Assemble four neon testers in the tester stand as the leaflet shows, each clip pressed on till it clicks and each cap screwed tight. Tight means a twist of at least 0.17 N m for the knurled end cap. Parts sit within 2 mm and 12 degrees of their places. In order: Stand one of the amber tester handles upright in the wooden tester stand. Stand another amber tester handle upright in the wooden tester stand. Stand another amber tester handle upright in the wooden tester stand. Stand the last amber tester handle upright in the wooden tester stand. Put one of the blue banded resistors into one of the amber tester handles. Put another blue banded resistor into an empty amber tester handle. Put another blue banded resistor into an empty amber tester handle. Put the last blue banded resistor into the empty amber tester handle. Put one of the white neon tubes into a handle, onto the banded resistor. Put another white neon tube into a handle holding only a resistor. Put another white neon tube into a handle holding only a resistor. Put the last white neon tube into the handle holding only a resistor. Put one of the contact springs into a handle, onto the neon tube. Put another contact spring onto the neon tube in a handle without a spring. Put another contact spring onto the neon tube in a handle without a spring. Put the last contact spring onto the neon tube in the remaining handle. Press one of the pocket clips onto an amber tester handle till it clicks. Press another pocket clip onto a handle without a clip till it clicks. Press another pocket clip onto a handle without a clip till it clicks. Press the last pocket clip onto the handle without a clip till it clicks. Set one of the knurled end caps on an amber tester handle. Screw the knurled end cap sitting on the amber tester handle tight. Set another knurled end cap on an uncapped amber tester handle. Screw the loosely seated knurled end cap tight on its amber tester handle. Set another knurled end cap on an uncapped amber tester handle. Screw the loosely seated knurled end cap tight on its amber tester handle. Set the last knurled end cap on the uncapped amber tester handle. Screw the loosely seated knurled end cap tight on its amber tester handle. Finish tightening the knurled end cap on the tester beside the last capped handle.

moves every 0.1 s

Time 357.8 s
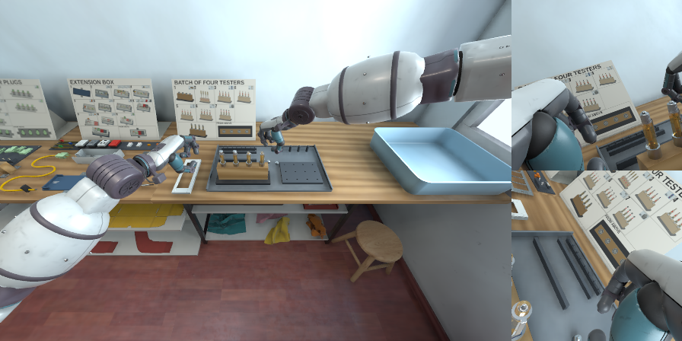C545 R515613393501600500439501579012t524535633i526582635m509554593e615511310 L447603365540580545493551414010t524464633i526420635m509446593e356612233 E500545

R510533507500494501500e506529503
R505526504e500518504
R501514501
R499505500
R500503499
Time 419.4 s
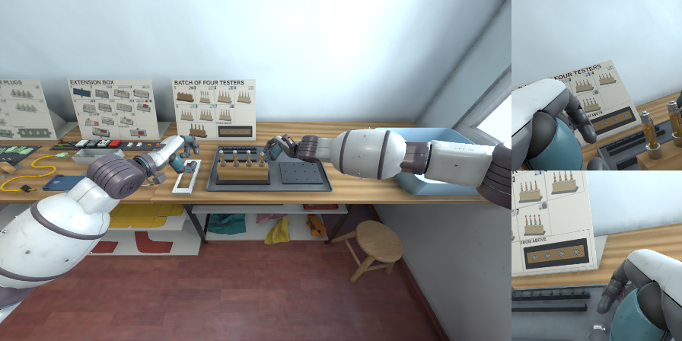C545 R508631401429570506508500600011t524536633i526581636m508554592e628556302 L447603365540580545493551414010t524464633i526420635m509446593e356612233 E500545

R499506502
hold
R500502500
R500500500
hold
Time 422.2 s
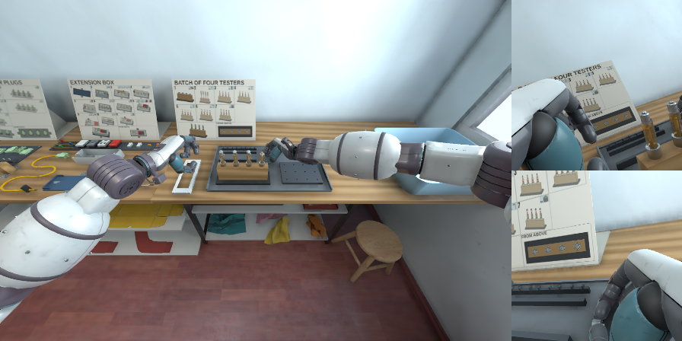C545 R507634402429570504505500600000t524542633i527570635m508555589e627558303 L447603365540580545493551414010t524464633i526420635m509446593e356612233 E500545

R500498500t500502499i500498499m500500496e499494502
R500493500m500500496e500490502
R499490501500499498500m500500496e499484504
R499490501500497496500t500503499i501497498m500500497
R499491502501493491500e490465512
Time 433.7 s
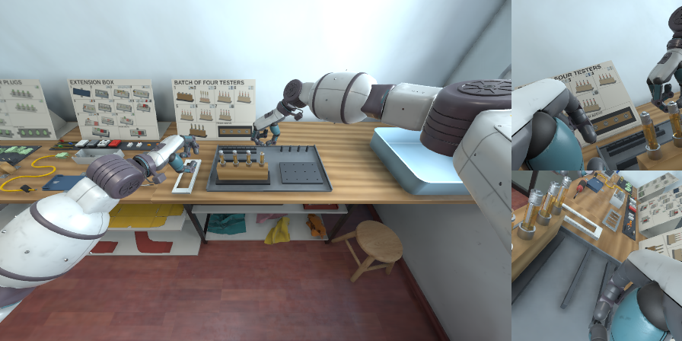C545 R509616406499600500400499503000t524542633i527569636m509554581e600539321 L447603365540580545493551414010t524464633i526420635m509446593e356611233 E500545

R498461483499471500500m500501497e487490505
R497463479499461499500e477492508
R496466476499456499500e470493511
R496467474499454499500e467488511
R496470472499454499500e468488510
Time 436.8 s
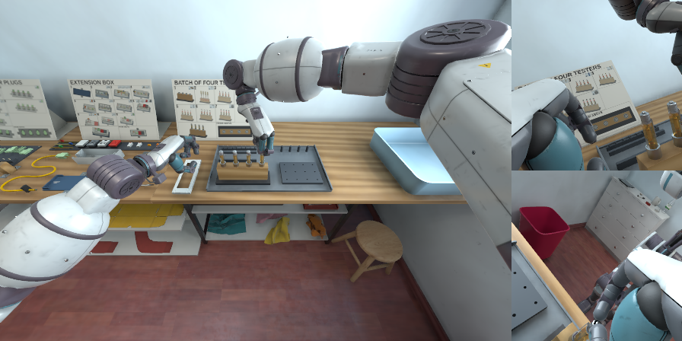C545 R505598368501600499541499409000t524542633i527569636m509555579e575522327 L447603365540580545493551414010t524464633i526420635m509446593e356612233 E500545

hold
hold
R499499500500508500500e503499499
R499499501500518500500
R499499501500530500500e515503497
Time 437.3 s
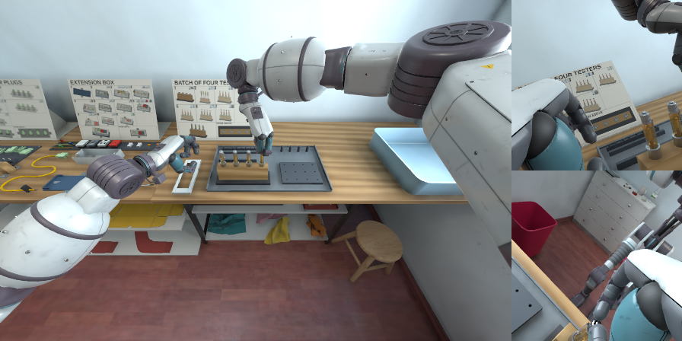C545 R505598368501600499531499405000t524542634i527569636m509555579e576522327 L447603365540580545493551414010t524464633i526420635m509446593e356612233 E500545

R500500501500540501500e525503495
R500500502501550501500t500508497i501492495m500501499
R500500502500556501500e546501487
R500499502500559501500e552495482
R501499502500560502500e558491477
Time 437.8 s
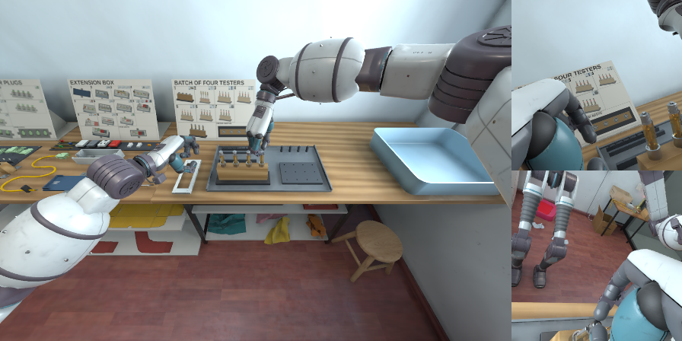C545 R504599369503600499440501420001t523541634i527569636m509556578e593522322 L447603366540580545493551414010t524464633i526420635m509446593e356612233 E500545

R501499501501561502500e558488473
R501499501501560502500e554481470
R501498501501556503500e543473471
R501499501501551503500
R500499500501545502500e514454477
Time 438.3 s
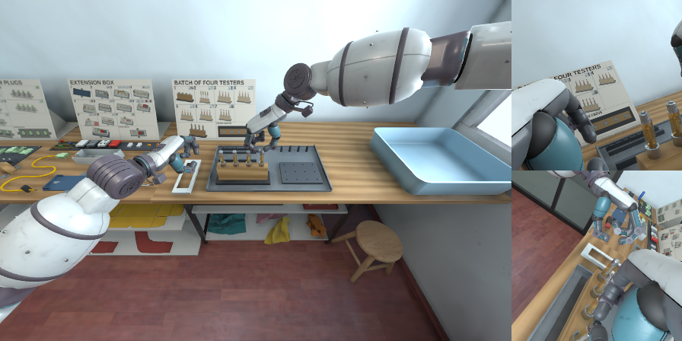C545 R505598370501600498400501497001t523541634i527569636m509556578e614510310 L447603365540580545493551414010t524464633i526420635m509446593e356612233 E500545

R499499499502539502500
R499499499502534501500e481436484
R499500499501532501500
R500500499501526500500
R500500499501518500500e459449490
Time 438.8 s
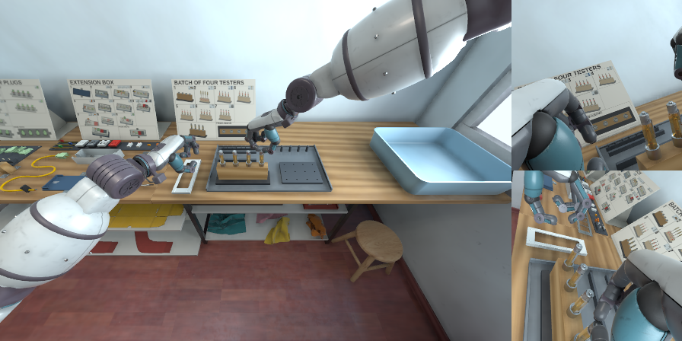C545 R505598370500600499417500556001t522541634i527569636m509556578e603479302 L447603365540580545493551414010t524464633i526420635m509446593e356612233 E500545

R501500499501513500500e477473494
R501500500500512500500e489488497
R501500500500512499500e493492498
R500500500501512499500e493493498
R499500499501512500500
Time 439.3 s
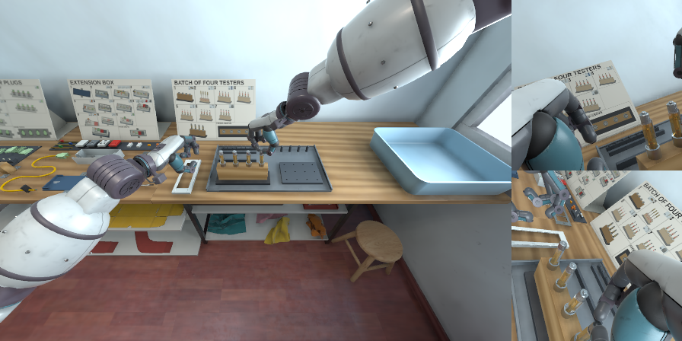C545 R505598370500600499430500571001t522541634i527569636m509556578e597472300 L447603365540580545493551414010t524464633i526420635m509446593e356612233 E500545

R500500500500512500500
R500500500500512500500e513512502
R500500500500514500500e520522505
R501500500500524500500e525531508
R501499500501534499500
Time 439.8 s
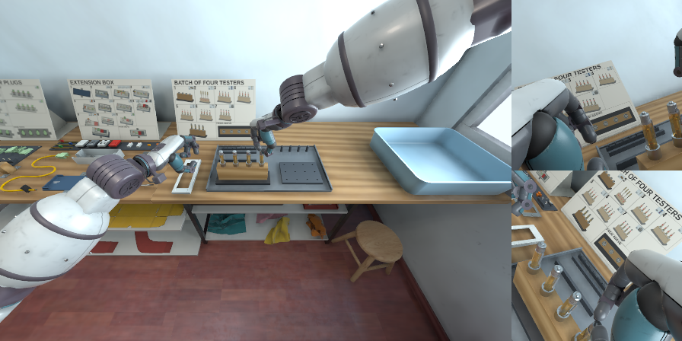C545 R506598370499600499457501590001t522541634i527569636m509556578e603479302 L446603365540580545493551414010t524464633i526420635m509446593e356612233 E500545

R501499499501542499500
R500499499501550499500e468501516
R500500498500556499500e451494518
R499500498500559499500t503509496i501493496e440492519
R500501498500560498500
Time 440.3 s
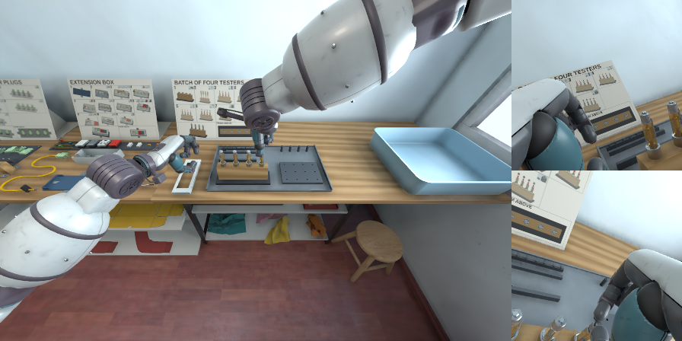C545 R507598370498600500545501589001t522541634i527569636m509556578e589480309 L447603365539580545493551414010t524464633i526420635m509446593e356612233 E500545

R500501498500558498500e442505519
R499501498499556498500e459523522
R499500497499552498500e479542525
R500501497498547498500
R500501498498537499500
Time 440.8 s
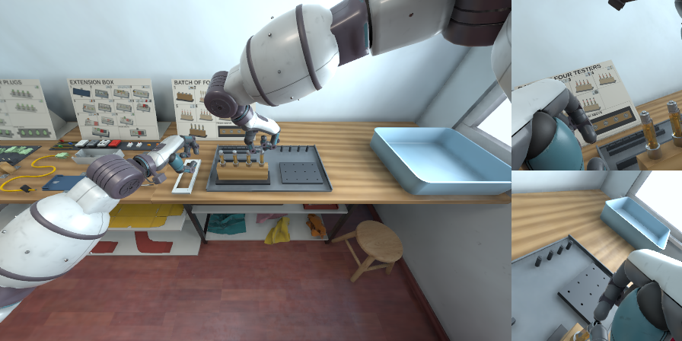C545 R507598369500600501598500520001t523542634i527569636m509556578e573493319 L446603365539580545493551414010t524464633i526420635m509446593e355612233 E500545

R498501498498527499500
R498500498499517499500
R500500499499510499500
R501500500499505500500
hold
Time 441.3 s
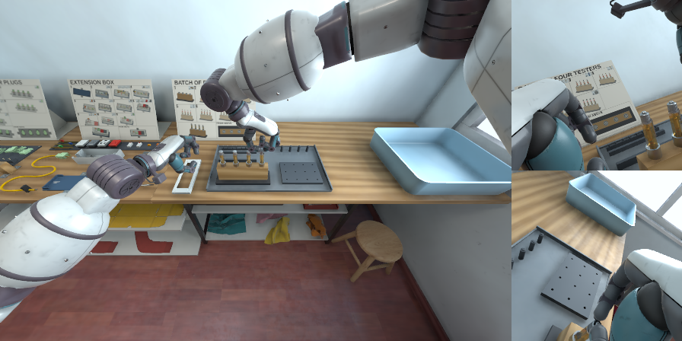C545 R506598368501600500600499497001t523542634i527569636m509556578e569497322 L447603365540580545493551414010t524464633i526420635m509446593e356612233 E500545

hold
hold
R499500499500503500500t501505498i501496498
R499501499500506500500t500501500i500499500
R499501499500503500500t500499500i500501500
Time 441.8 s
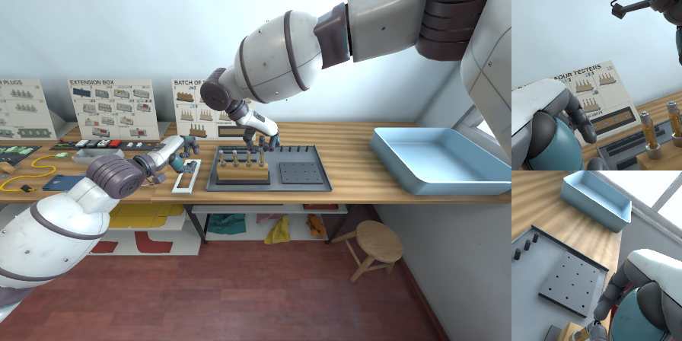C545 R506598368501600500600499493001t523542634i527569636m509556578e569497322 L447603365540580545493551414010t524464633i526420635m509446593e356612233 E500545

R500501500500496499500
R501500500500485499500t500498500i500502500
R501500500500475500500t500497500i499504500m500499503e510488494
R501499501500462501500i499506500m500499507
R502499501500453500500t501499499m500498509e529484488
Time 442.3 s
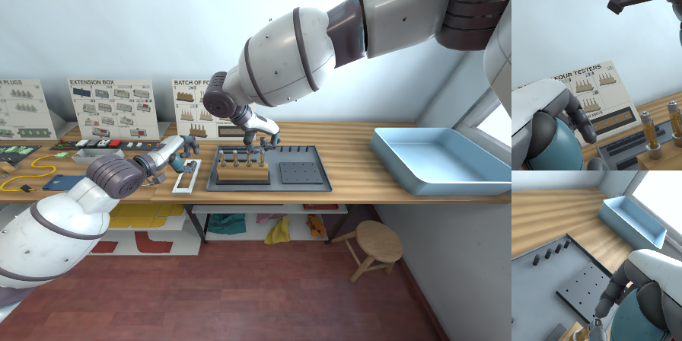C545 R507598369501600500594499533006t523539634i526575636m509555583e572494320 L447603365540580545493551414010t524464633i526420635m509446593e356612233 E500545

R502500501500446500500t501501499m500499509e539485485
R501499502500443501500m500500507
R500499502500441501500e555493480
R500499501501441501500t500501500m500500502
R500500501501441502500m500500501e561504476
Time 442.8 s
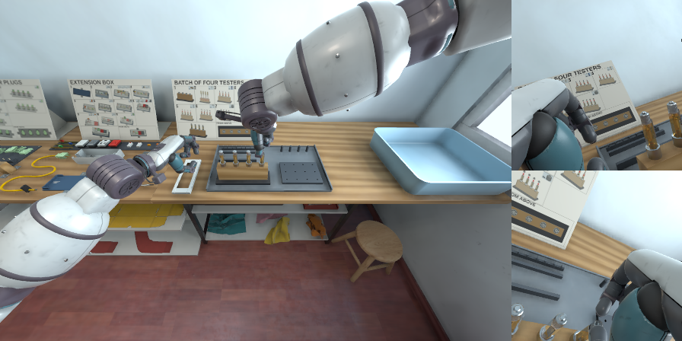C545 R506598369502600499532500595005t524540633i526576636m509554592e594490312 L447603365540580545493551414010t524464633i526420635m509446593e356612233 E500545

R500500501500443502500
R500499501500450502500e544508480
R500500501500457502500e531504484
R499500501499462502500e515492487
R499500501499467502500
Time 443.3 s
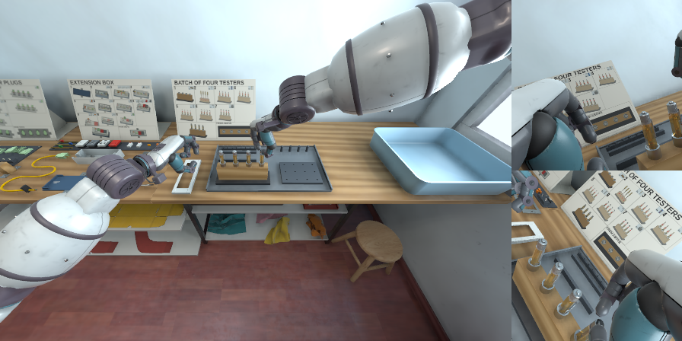C545 R506598370502600500446501584005t524540633i526576636m509554592e612490304 L446603365540580545493551414010t524464633i526420635m509446593e356612233 E500545

R499499502500472502500
R500500501500476502500e512514499
R500500502499477501500e520531502
R500500502499476501500e526549504
R500500501499474501500e527562505
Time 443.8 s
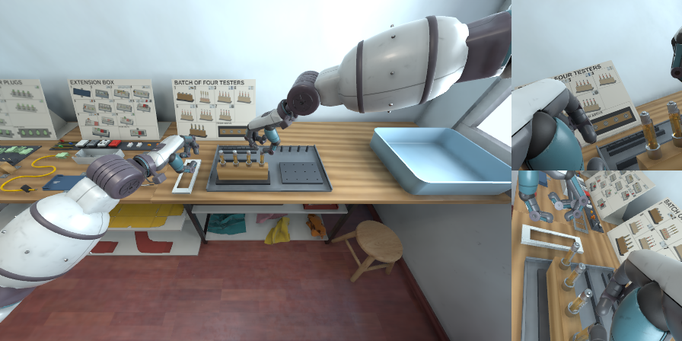C545 R505598370501600500415500553005t524540633i526576636m509554592e618499303 L447603365540580545493551414010t524464633i526420635m509446593e356612233 E500545

R501500501499472501500e522568506
R501500501499471501500
R500501500499469501500
R498500500499465500500
R498501500499460500500e480531518
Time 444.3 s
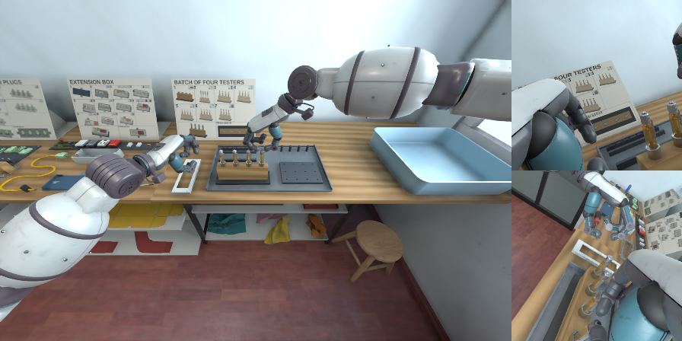C545 R505597370500600500400500500005t524540633i526576636m509554592e622525308 L447602365539580545493551414010t524464633i526420635m509446593e356611233 E500545

R498501500499455500500
R498501499499449499500e459519526
R498500498499444499500
R497499498499442499500e442506529
R498501498498441498500e438499527
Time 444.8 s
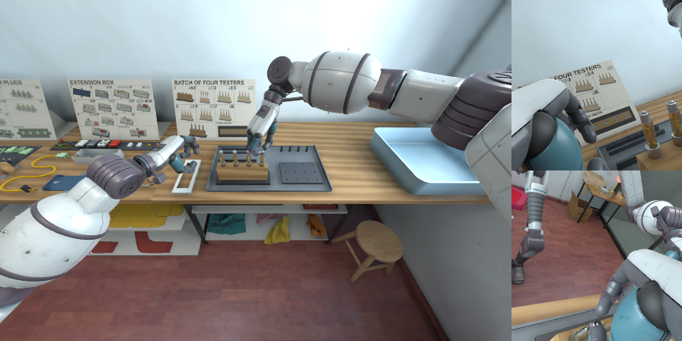C545 R505598369498600500433499426005t524540633i526576636m509554592e603535319 L447603365539580545493551414010t524464633i526420635m509446593e356612233 E500545

R498500499499441497500e438489523
R499500498500443497500
R500499498500449497500e454479512
R500500498500457497500e461465507
R501498499500467497500e471465503
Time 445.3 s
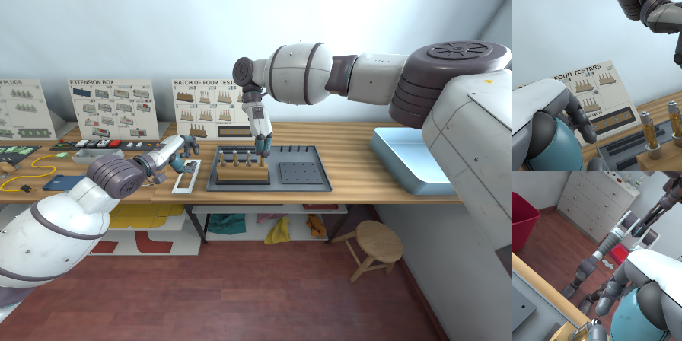C545 R504598368499600499518499402005t524540633i526576636m509554592e580527327 L447603365539580545493551414010t524464633i526420635m509446593e356612233 E500545

R501499499500477498500
R501500500500487498500
R501500501501493499500
hold
hold
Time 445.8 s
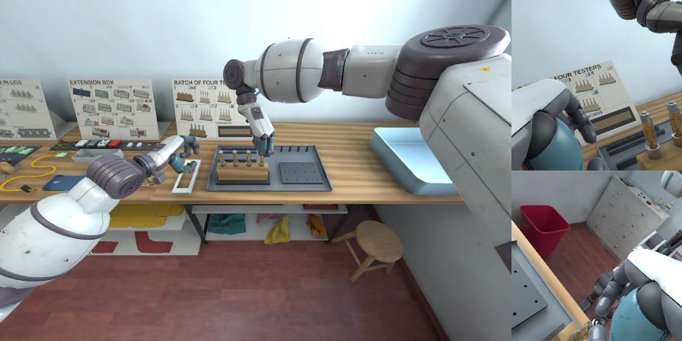C545 R505598368500600499541499409005t524540633i526576636m509554592e575523327 L447603365540580545493551414010t524464633i526420635m509446593e356612233 E500545

R500500500500500499500
R500500500
Ri500498499
Rt500504500i501495499
Ri501495500
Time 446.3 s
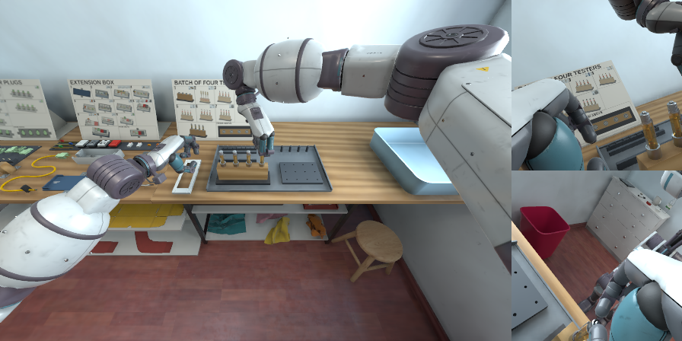C545 R505598368501600499541499409001t524542633i527573635m509554592e575523327 L447603365540580545493551414010t524464633i526420635m509446593e356612233 E500545

Rt500504500i501495500
Rt500503500i500495500
Rt500500499i500499499
R500501500t500503498i500497498m500500498
Rt501506496i501495496m500499496
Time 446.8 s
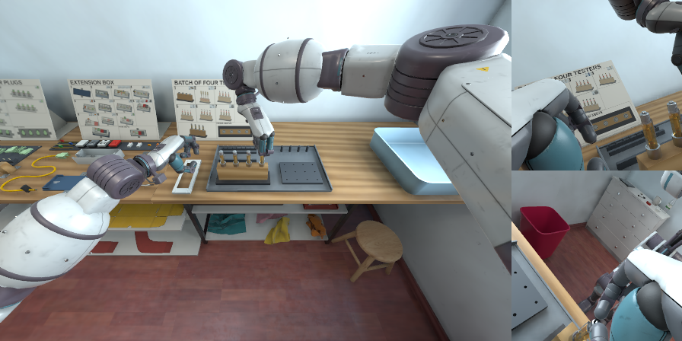C545 R505598368501600499541499409000t524543633i527571636m509554592e575523327 L447603365540580545493551414010t524464633i526420635m509446593e356612233 E500545

Ri501494497
R500500500500507500500t501507497i501493497m500500496e503499499
R500500500500515500500m500500496
R500500501500527500500m500500496e513504498
R500501501500538501500m500500496e522503496
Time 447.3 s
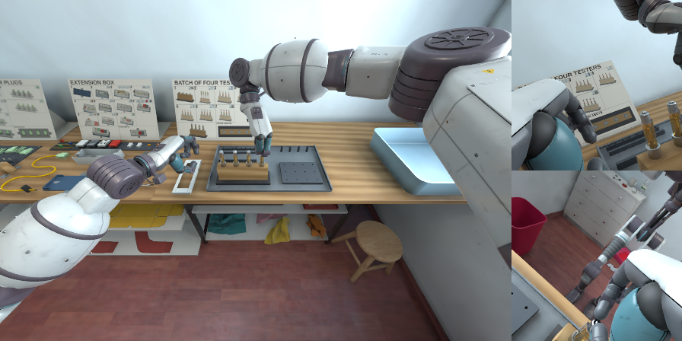C545 R505598368502600499516499401000t524543633i527571636m509554585e577523327 L447603365540580545493551414010t524464633i526420635m509446593e356612233 E500545

R500500502500548501500
R500500502500555501500m500500496e544503488
R501500502500559501500e554500482
R501500502500561502500e559494477
R501501502500561502500m500502498e559491474
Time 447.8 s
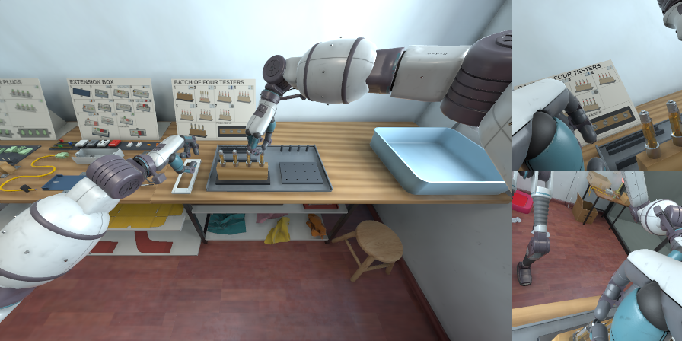C545 R504598369502600499434501425000t524543633i527571636m509554580e598522321 L447603365540580545493551414010t524464633i526420635m509446593e356612233 E500545

R501500502501560502500e555482470
R501500501501556502500e547476470
R501500500501552503500e535467472
R501500500502546503500
R500500499502539502500e505452481
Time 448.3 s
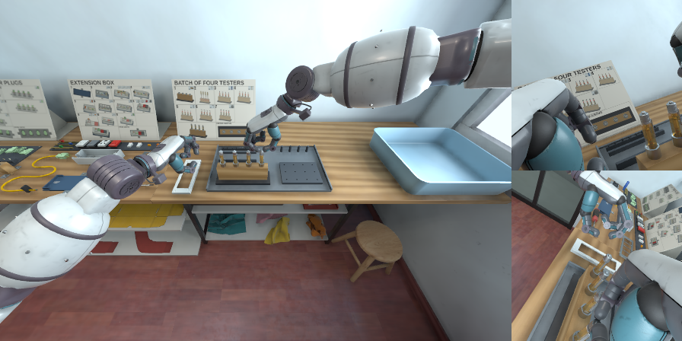C545 R505598370501600499401501516000t524543633i527571636m509556579e616508308 L447603365540580545493551414010t524464633i526420635m509446593e356612233 E500545

R500500499501533501500
R499501499501531501500e470432487
R499501499501528500500
R500501499501521500500e454439490
R500501499501516499500e466461493
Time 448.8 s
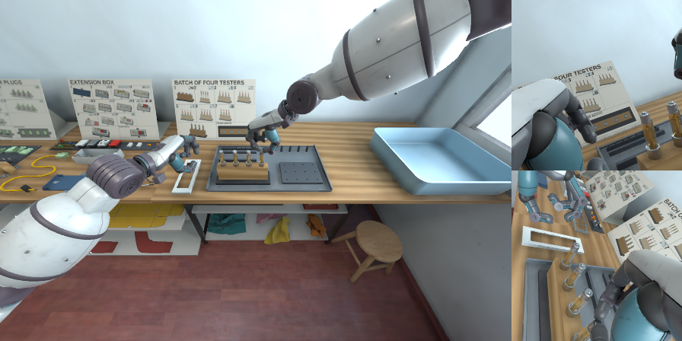C545 R506598370499600499419500559000t523543633i527570636m509556579e603478302 L447603366540580545493551414010t524464633i526420635m509446593e356612233 E500545

R500501499500513500500e478476495
R500501499500513500500e485486497
R500501499500513499500e490490498
R499501499501513499500e496497500
R499501500501513499500
